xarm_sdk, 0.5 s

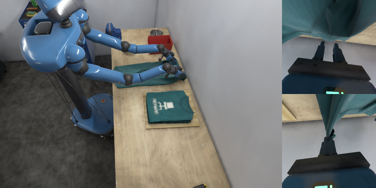R 881 -156 996, 80 17 -58, -21 98 0, 2. L 883 61 936, 72 -12 -68, 16 99 0, 30. Base. Camera 352 -1025 1991, 11 57 -81, 99 -15 3
right.set_servo_cartesian([881.0, -156.4, 996.5, -180.0, 54.8, -167.9])
right.set_gripper_position(21)
left.set_servo_cartesian([883.2, 61.5, 935.9, 179.8, 47.0, 170.6])
left.set_gripper_position(271)
base.move(0.0, 0.0, 0.0)

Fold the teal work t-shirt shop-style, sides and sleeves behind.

right.set_servo_cartesian([880.9, -156.5, 996.5, -180.0, 54.8, -167.9])
right.set_gripper_position(0)
left.set_servo_cartesian([892.7, 60.5, 911.4, 179.5, 47.9, 170.4])
base.move(0.2, 0.0, 0.0)
